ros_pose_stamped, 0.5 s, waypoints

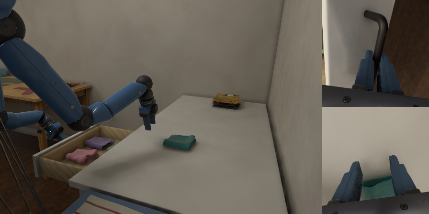R 641 -181 890, 26 10 -96, 86 43 27, 46. L 377 243 714, 35 -70 -62, -28 55 -79, 12. Base. Camera -40 -989 1287, 65 70 -28, 74 -68 2
right_pose: {position: {x: 0.6411, y: -0.1814, z: 0.8897}, orientation: {x: 0.524, y: 0.840, z: 0.111, w: 0.083}}
right_gripper: {position: 0.0456}
left_pose: {position: {x: 0.3768, y: 0.2434, z: 0.7136}, orientation: {x: -0.205, y: 0.876, z: -0.425, w: 0.099}}
left_gripper: {position: 0.0118}
base: {forward: 0.0000, left: 0.0000, turn_left: 0.000}

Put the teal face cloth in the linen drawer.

right_pose: {position: {x: 0.6783, y: -0.2775, z: 0.8811}, orientation: {x: 0.525, y: 0.843, z: 0.103, w: 0.066}}
left_pose: {position: {x: 0.3741, y: 0.2446, z: 0.7104}, orientation: {x: -0.204, y: 0.877, z: -0.423, w: 0.098}}
left_gripper: {position: 0.0000}
base: {forward: 0.0001, left: -0.0002, turn_left: 0.000}
